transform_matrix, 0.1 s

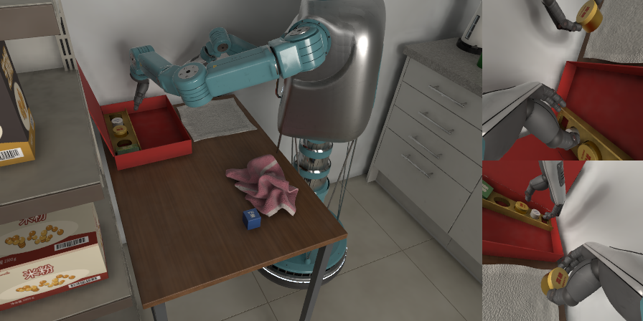R 501 7 117, -1 0 -100, 100 8 -1, 41, tips 16 17 124, 21 73 125, 4 73 125. L 636 187 114, 22 30 -93, -42 89 19, 57, tips 15 -11 124, 21 -82 125, 4 -82 125. Base. Camera -81 1187 827, 23 -74 -63, -94 -33 4
right matrix: -0.080 0.997 -0.006 0.501 0.997 0.080 0.000 0.007 0.000 -0.006 -1.000 0.117; gripper: 0.041; thumb: 0.016 0.017 0.124; index: 0.021 0.073 0.125; middle: 0.004 0.073 0.125
left matrix: -0.880 -0.421 0.222 0.636 -0.349 0.888 0.301 0.187 -0.324 0.187 -0.928 0.114; gripper: 0.057; thumb: 0.015 -0.011 0.124; index: 0.021 -0.082 0.125; middle: 0.004 -0.082 0.125
base: 0.000 0.000 0.000

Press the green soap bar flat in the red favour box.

right matrix: -0.080 0.997 -0.005 0.501 0.997 0.080 -0.003 0.008 -0.003 -0.006 -1.000 0.117; gripper: 0.027; thumb: 0.016 0.031 0.122; index: 0.020 0.064 0.124; middle: 0.004 0.069 0.124
left matrix: -0.879 -0.421 0.224 0.636 -0.349 0.888 0.298 0.188 -0.324 0.183 -0.928 0.114; thumb: 0.015 -0.010 0.124; index: 0.021 -0.083 0.125; middle: 0.004 -0.082 0.126
base: 0.000 0.001 0.003
